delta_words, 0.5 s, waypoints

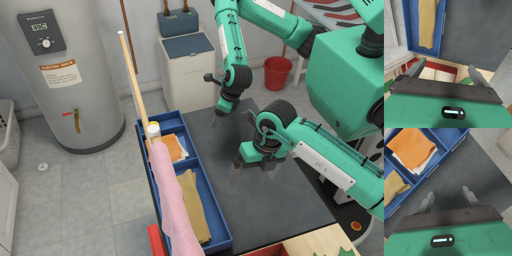R 53 785 820, -33 94 11, 29 -1 96, 73. L 130 688 483, -17 98 -5, 94 18 28, 108. Base. Camera 923, -3 71 70, 100 5 0

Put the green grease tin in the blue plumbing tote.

R right 188 down 42 near 52 ccw 16 open 3 L right 0 B500500500
